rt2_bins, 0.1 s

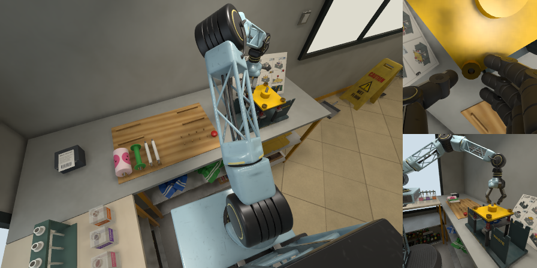R 733 -374 224, -1 0 -100, -85 53 0, 36, tips 0 -31 176, 30 29 178, 0 29 178, -30 28 178. Base. Head -19 53. Camera 10 179 889, 57 -20 -80, -33 -94 0

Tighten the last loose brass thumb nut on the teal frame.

0 128 128 132 128 128 128 195 128 128 128 128 128 128 128 128 128 128 128 128 128 128 128 128 128
